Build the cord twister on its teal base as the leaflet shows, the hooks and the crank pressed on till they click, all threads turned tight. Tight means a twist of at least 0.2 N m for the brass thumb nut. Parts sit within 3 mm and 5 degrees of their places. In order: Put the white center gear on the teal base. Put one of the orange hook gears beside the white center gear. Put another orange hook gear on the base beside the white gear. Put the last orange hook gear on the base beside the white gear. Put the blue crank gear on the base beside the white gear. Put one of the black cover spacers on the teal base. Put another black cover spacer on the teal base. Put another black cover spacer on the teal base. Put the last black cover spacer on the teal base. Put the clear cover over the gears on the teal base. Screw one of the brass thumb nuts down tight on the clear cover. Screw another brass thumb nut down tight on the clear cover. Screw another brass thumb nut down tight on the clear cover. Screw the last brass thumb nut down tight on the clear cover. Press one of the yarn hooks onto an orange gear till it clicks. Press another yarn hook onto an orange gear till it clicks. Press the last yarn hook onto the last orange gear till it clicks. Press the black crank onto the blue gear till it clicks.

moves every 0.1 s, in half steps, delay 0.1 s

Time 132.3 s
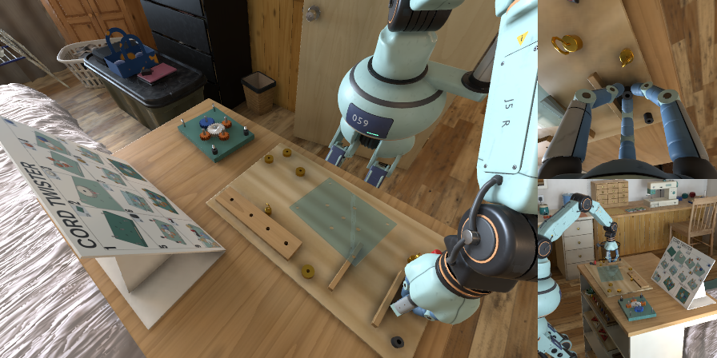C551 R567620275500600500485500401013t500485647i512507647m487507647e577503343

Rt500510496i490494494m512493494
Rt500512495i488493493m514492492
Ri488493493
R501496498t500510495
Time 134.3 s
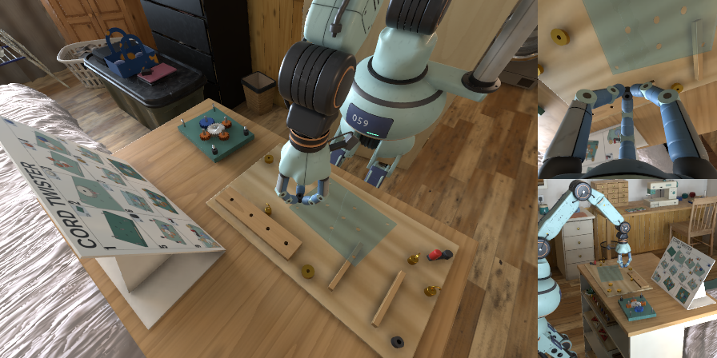C551 R515601327501600499486500401010t500487646i511507645m489507646e555477375

R413500589
R413500589
R414500588502498501500
R413500589
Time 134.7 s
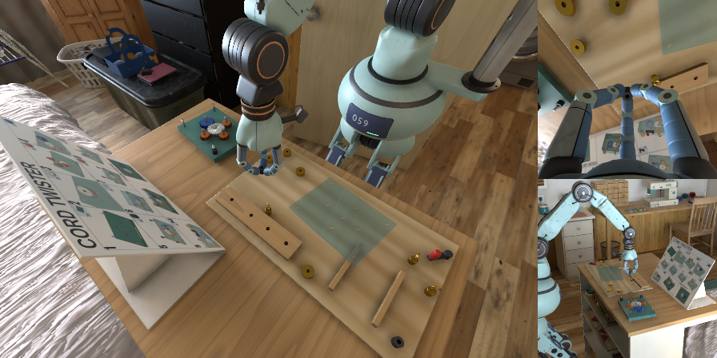C551 R498601344501600499487500401010t500487646i511507645m489507646e549477382

R411500590
R412500591501500503500
R413500589
R413500589
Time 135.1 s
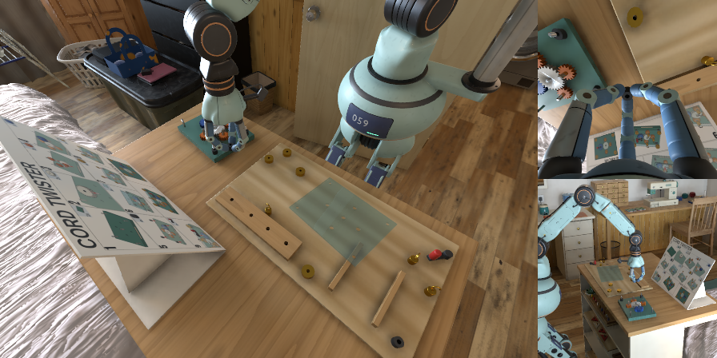C551 R476601367500600499487499401010t500487646i511507645m489507646e537481392

R414500588
R413500589502498501500i489494495m513491492
R413500589
R414502588
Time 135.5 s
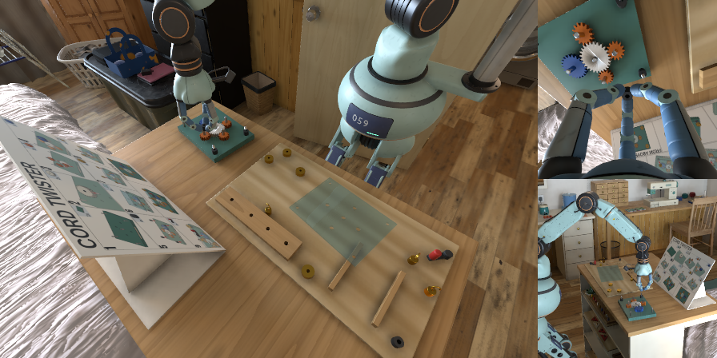C551 R457601386501600500488500401010t500487646i511507646m489507646e527488401

R418504583
R430508573
R443512559
R461518541
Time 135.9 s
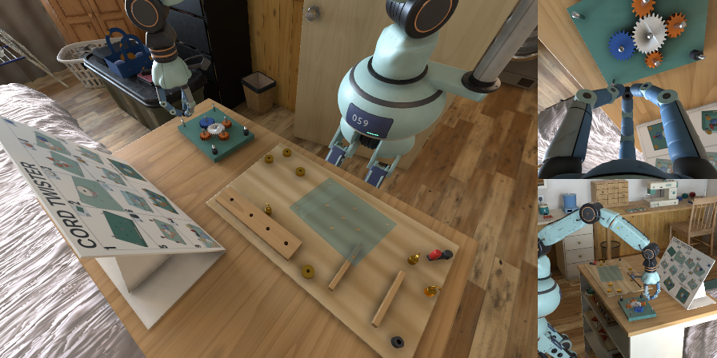C551 R441602402501600500488500401010t500487646i511507646m489507646e518499409

R479522521
R492518507
R497510501
hold
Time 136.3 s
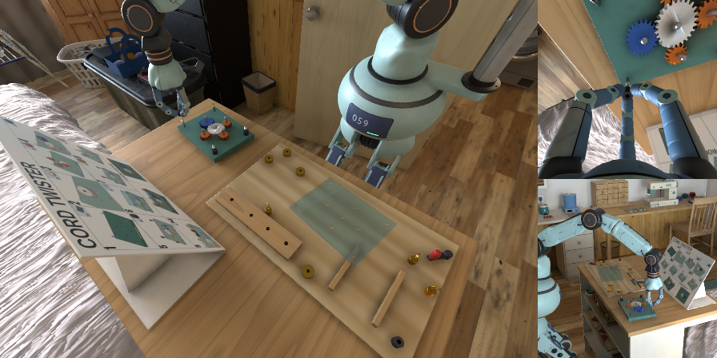C551 R438606405500600500488500401010t500487646i511507646m489507646e515502410

hold
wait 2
R500504500
R501510498
R501512498
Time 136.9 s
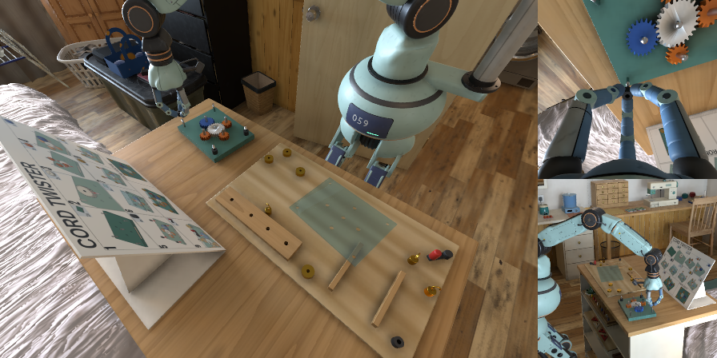C551 R438607405500600500488500401010t500487646i511507646m489507646e515503410

R500510500
R500510500
R500512500
R500512500
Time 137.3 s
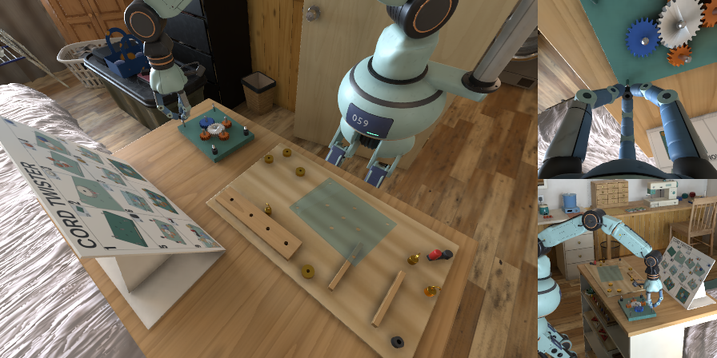C551 R438609404500600500488500401010t500487646i511507646m489507646e514504410

R500510500
R500510500
R500512500
R500512500
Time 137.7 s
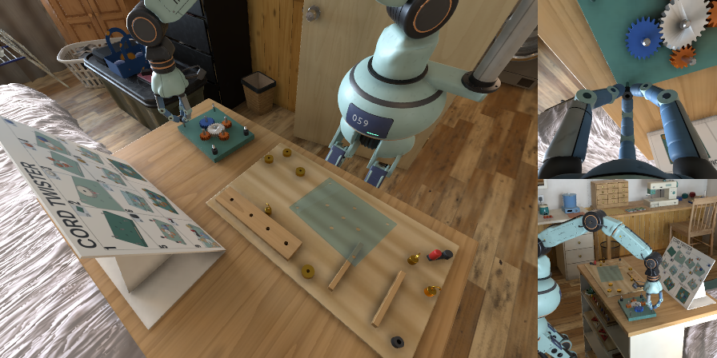C551 R438612404500600500488500401010t500487646i511507646m489507646e514505410

R500510500
R500510500
R500510500
R500512500
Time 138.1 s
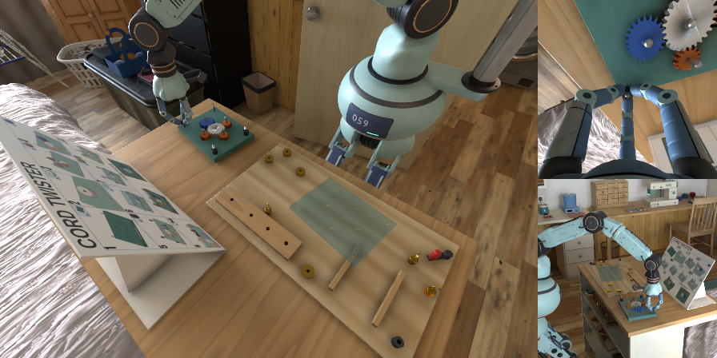C551 R438614404500600500488500401010t500487646i511507646m489507646e513506410

R500512500
R500510500t499510495i489493493
R500510500
R500510500
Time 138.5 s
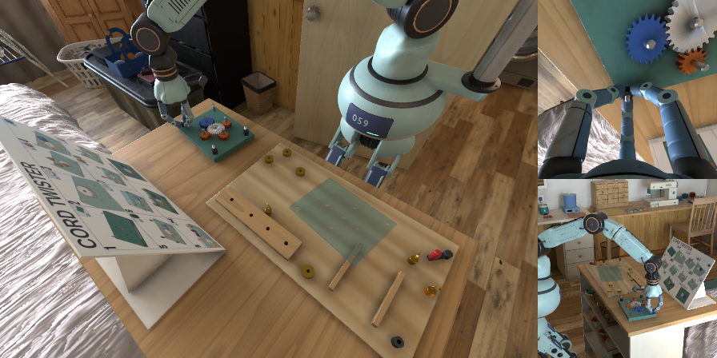C551 R438616404500600500488500401010t500487646i511507646m489507646e513508410

R500508500
hold
hold
R500500500
hold
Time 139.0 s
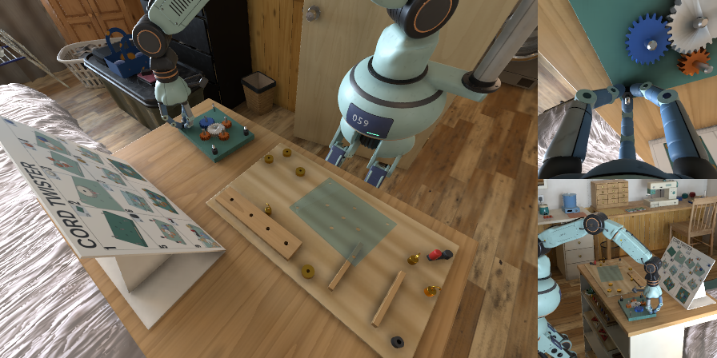C551 R438617405500600500488500401010t500488646i511506646m488507646e512508410

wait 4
Rt500505497i494497497m507495496
Rt500499500i499500500m501500500
R500498500t500498500i502501500m498501500
Rt500496500i503502500m496502500
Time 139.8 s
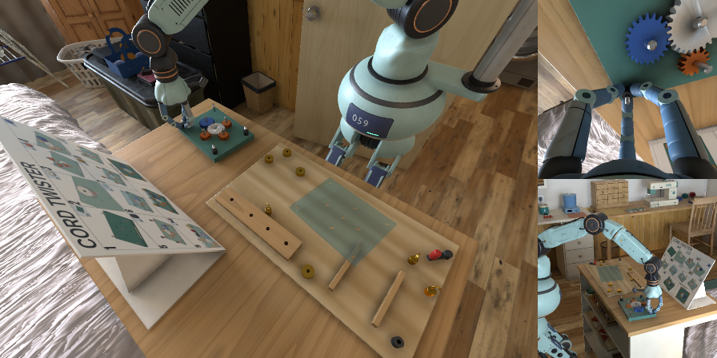C551 R438617404500600500488500401012t500486646i512507646m488507647e512508410

R500488500t500495500i505503500m495502500
R500474500m496502500
R501456498
R508444493t500498500m498501500
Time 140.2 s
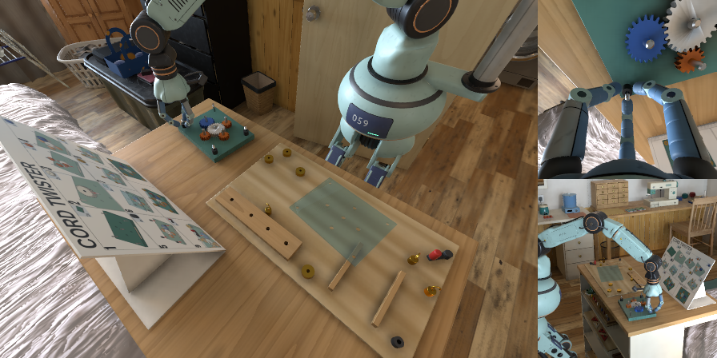C551 R438614404500600500488500401022t500481646i516509646m483509647e513506410

R527444466m499501500
R549454439500498500500
R565472418
R572488410500498500500
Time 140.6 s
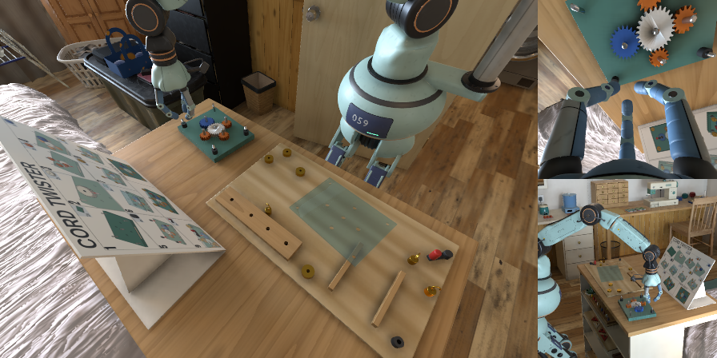C551 R444603397499600500489500401025t500479646i518510646m482510647e520496406

R575496407
R575498407499496497500
R575500407
R575502407
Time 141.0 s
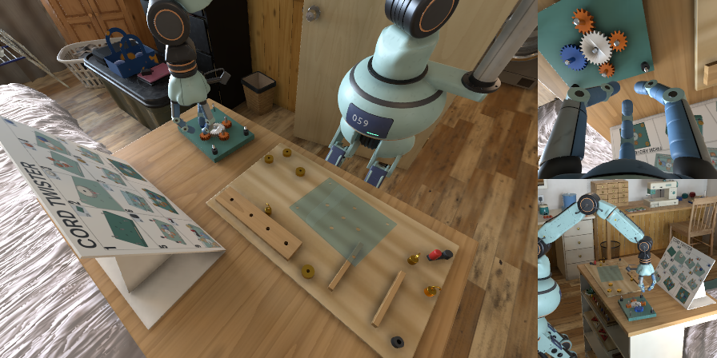C551 R463601375499600500491500400025t500479646i518510646m482510647e531486394

R575500407500498500500
R576500405500496500500
R576500405499496497500
R572500408
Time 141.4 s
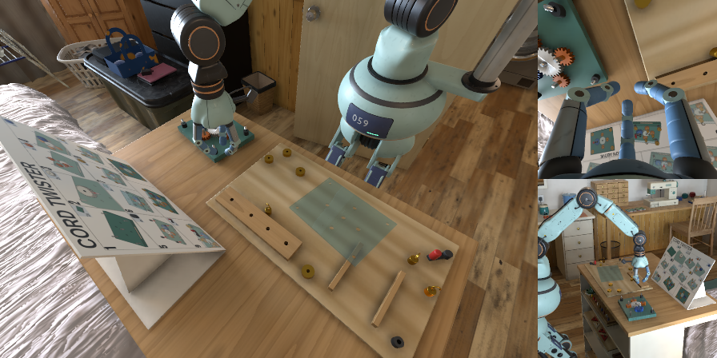C551 R480601355499600501493501400025t500479646i518510646m482510647e540482385

R575500407498498499500
R575500407498496499500
R575500407
R573500406
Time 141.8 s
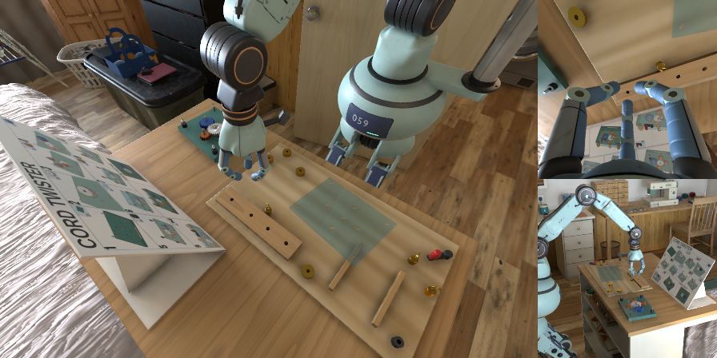C551 R494601337499600500495500400025t500479646i518510646m482510647e546482379

R572500408500498500500
R574500409498496499500
R576502405498496499500
R576500405
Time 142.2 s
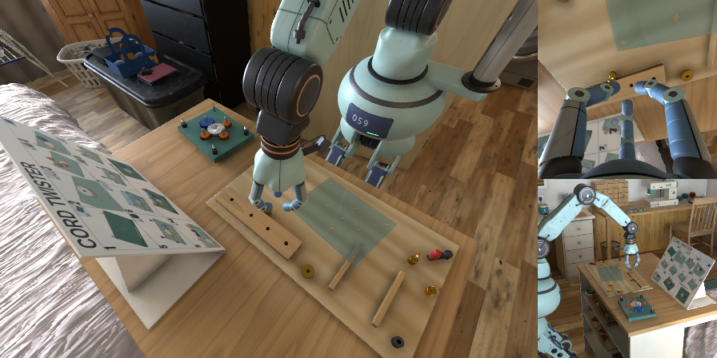C551 R513601314499600500497500400025t500479646i518510646m482510647e555484367

R574500409499498497500
R574500409499496497500
R576500405
R576500405498498499500
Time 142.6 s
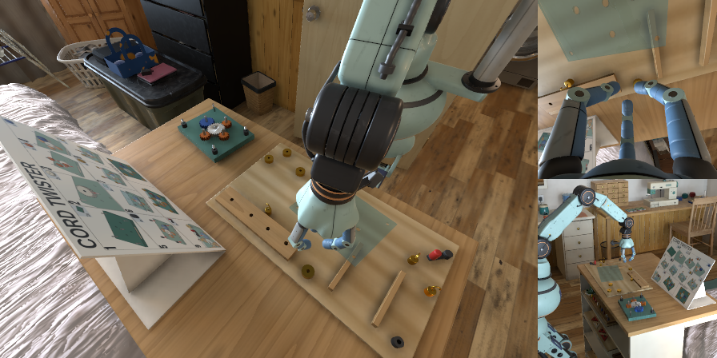C551 R528601297500600501499501400025t500479646i518510646m482510647e560488360

R573502406498496499500
R572504408
R570508414500498500500
R564514422
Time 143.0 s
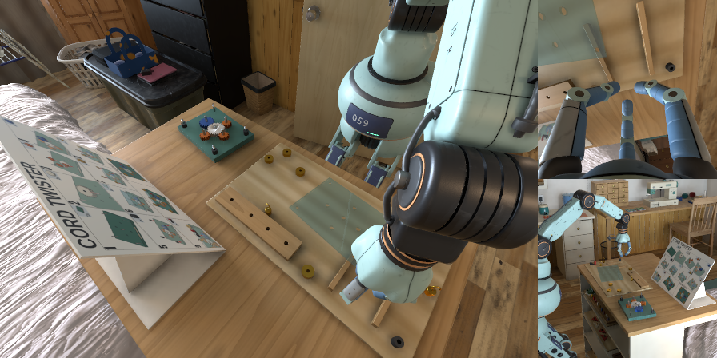C551 R546602274500600501501501400025t500479646i518510646m482510647e570501346

R552526438498498499500
R534534456
R518534475
R507528490
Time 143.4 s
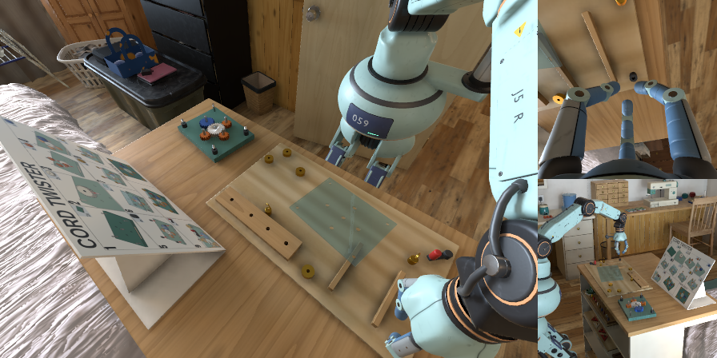C551 R556607262500600501502501400025t500479646i518510646m482510647e574512340

R501514498
hold
hold
R500514500500504500500
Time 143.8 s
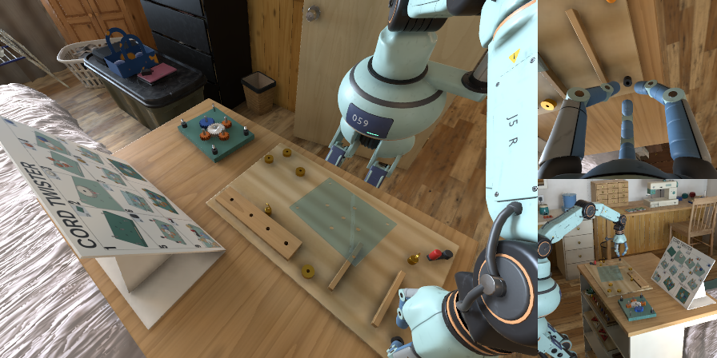C551 R557610261500600500502500400025t500479646i518510646m482510647e574513339

R498528499500510500500
R498538499
R500538500
R500530500
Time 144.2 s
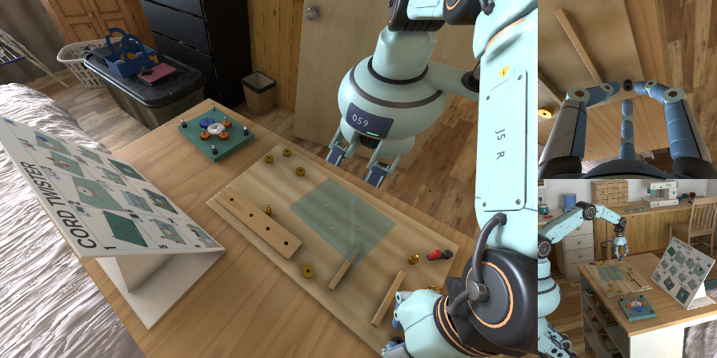C551 R557616261500600500497500400025t500479646i518510646m482510647e573517338

R500518500
R500508500
hold
R500502500
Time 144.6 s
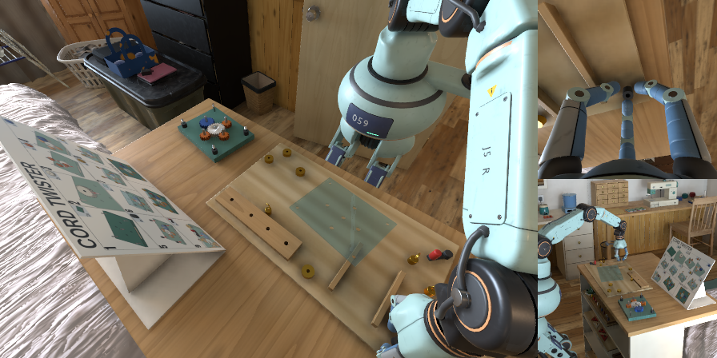C551 R557620261500600500498500400025t500479646i518510646m482511647e573519337

hold
Rt500504500i496498500m504498500
hold
Rt500505500i496498500m504497500
Rt500505500i496498500m504497500
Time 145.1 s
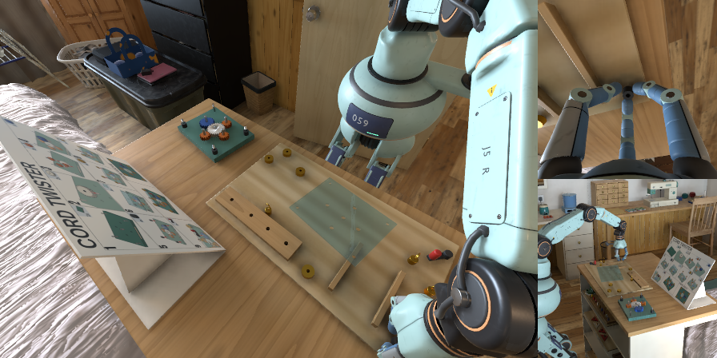C551 R557620261500600500498500400019t500483646i515509646m485509647e573519337

Rt500505500i496498500m504498500
Rt500505500i496498500m504498500
Rt500502499i498498499m503499499
Rt500505496i492495495m508495495
Rt500509495i487493492m513493492
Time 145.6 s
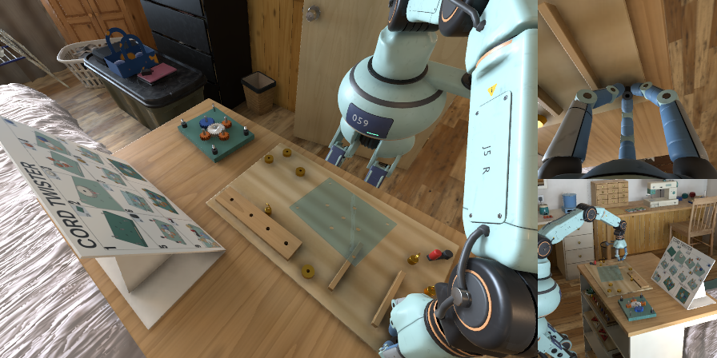C551 R557620261500600500498500400011t500487646i512507647m488507647e573519337

Rt500510495i487493492m513492492
R500498500
R500488500
R500474500
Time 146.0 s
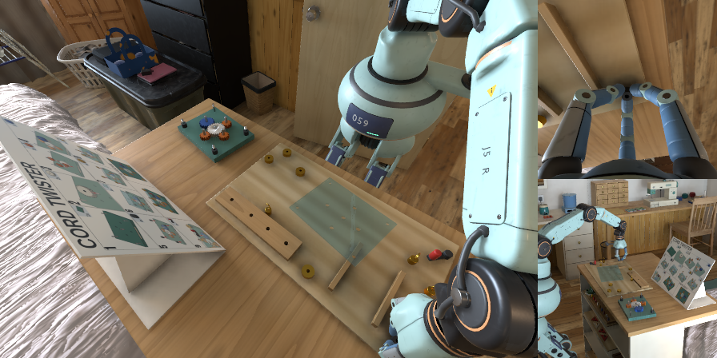C551 R557620261500600500498500400010t500487646i511506646m488507646e573519337

R499456502
R497440507
R483434532500502500500
R465440559
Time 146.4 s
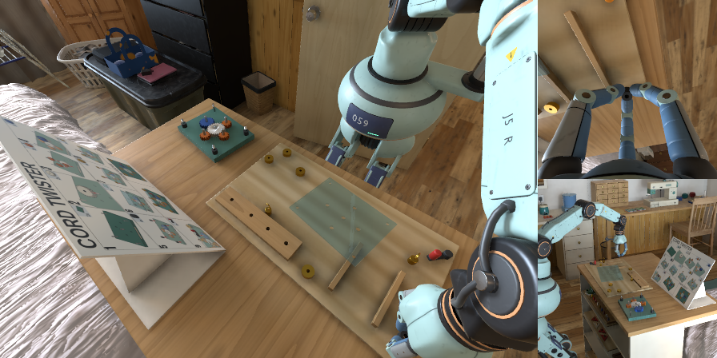C551 R556609263500600500498500400010t500487646i511506646m488506646e573513340

R452456583
R442476599
R439492606
R439498606
